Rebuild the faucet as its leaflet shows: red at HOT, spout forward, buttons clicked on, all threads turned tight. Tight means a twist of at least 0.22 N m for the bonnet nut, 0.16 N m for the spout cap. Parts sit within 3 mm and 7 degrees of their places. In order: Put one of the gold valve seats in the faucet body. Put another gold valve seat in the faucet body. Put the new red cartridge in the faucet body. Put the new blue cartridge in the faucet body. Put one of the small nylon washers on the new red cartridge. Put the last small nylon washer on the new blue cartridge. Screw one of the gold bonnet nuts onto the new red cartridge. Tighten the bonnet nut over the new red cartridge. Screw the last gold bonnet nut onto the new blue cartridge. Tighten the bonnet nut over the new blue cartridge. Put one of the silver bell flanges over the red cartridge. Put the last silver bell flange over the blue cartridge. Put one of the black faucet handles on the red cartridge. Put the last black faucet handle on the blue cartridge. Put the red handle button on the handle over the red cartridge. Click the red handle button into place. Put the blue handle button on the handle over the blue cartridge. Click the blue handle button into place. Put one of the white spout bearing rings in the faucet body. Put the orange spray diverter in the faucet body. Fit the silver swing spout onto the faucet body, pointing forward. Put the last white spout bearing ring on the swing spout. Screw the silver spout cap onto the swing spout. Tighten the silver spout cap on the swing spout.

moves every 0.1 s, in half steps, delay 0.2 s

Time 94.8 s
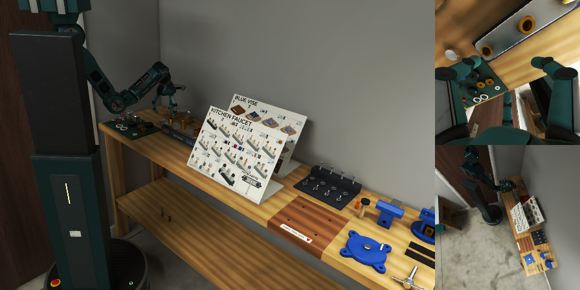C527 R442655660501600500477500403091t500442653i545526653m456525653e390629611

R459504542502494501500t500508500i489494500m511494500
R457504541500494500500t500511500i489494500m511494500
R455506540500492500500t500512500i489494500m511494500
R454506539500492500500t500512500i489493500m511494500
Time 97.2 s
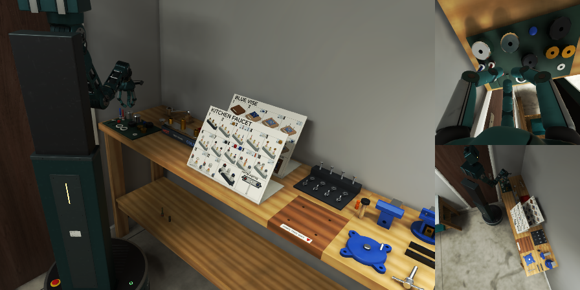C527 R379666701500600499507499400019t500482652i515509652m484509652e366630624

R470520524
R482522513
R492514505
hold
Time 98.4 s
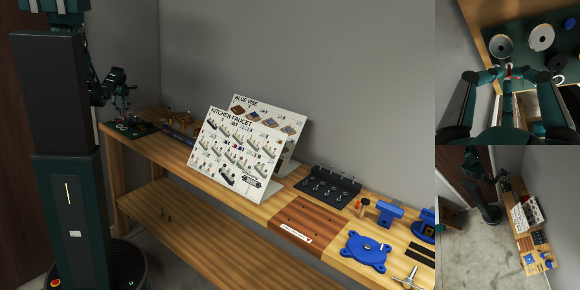C527 R371676708500600500510500401020t500482653i515509652m484509652e364630626

hold
R500500500
Rt500505500i497498500m504498500
hold
Rt500505500i496498500m504498500
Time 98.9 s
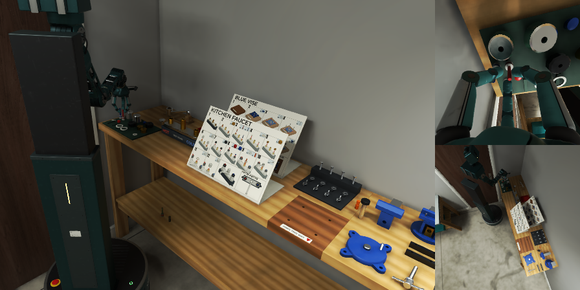C527 R371677708500600500510500401018t500483653i515509652m485509652e364630626

Rt500505500i496498500m504498500
Rt500505500i496498500m504498500
Rt500505500i496498500m504498500
Rt500505500i501500500m501500500
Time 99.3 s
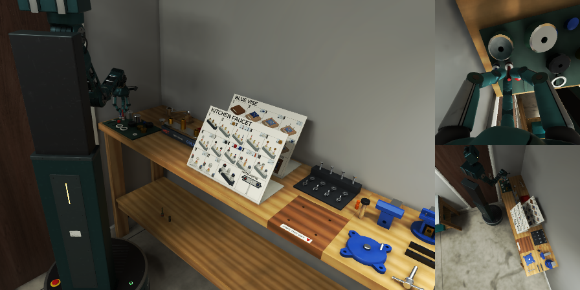C527 R371677708500600500510500401007t500490653i511506652m489506653e364630626

Rt500503499i497498498m504498498
Rt500507495i489494493m511493493
Rt500512492i482490488m518490488
Rt500513492i481489488m519489487
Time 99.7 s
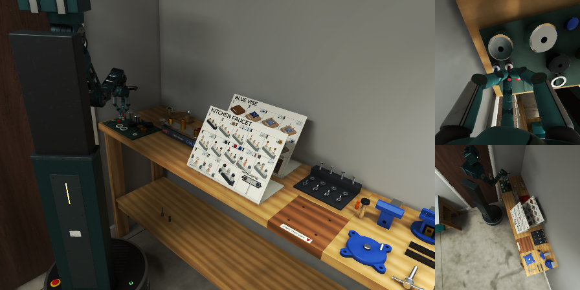C527 R371677708500600500510500401004t500493652i510506652m490506653e364630626

hold
hold
R500490500
R500478500
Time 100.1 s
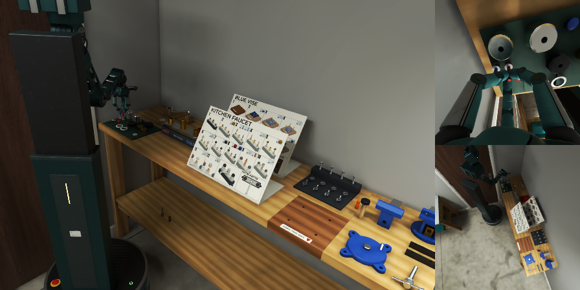C527 R371677708500600500510500401002t500494651i509505651m491505652e364630626

R500464500
R500458500t500509495i486492492m515492491
R503468499500494500500t500503499i495497498m505497498
R504484498500488500500t500499500i501500500m499500500
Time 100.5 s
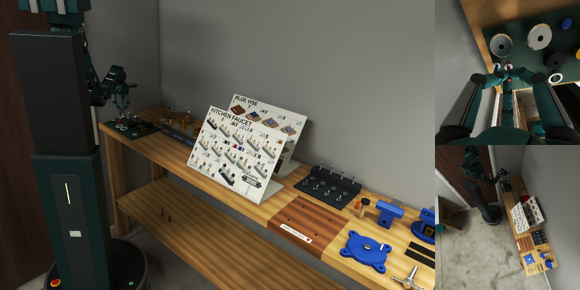C527 R371670707500600500510500401002t500494651i510505652m491505652e364629627

R504498498500488500500t500499500m499501500
R501508498t500498499i501501499m499501499
R501512498t500498499i502501499m498501499
R499510497t500493500i505503500m495503500
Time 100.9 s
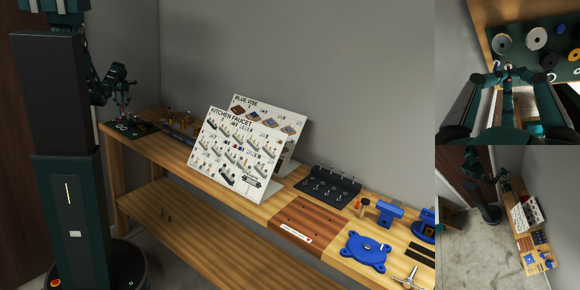C527 R372669707500600500517500401006t500492652i511506652m489506652e365629627

R500506500t500492501i506503500m495503500
R500504500t500493501i504502501m497502501
Rt500496501i501500501
R500502500
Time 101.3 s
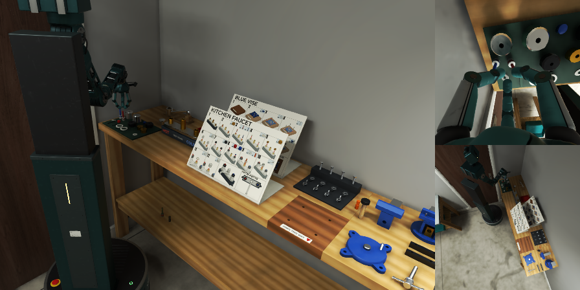C527 R372671707500600500517500401019t500484652i516509652m484509652e365629626

hold
Rt500499500
hold
hold
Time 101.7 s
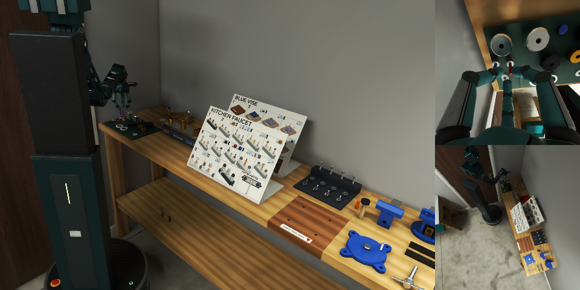C527 R372671707500600500517500401020t500482652i516509653m484509653e365629626

hold
hold
hold
R500506496
R504514491
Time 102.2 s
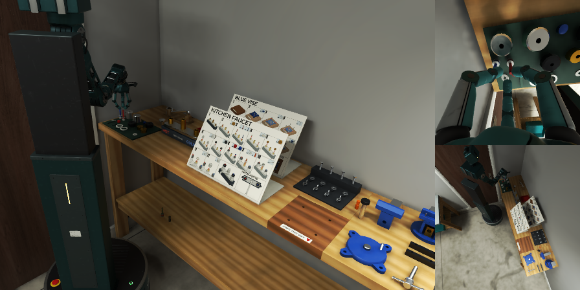C527 R372671707500600500517500401020t500482652i516509653m484509653e365629626

R505522492
R503524495
R501520498
R500514500
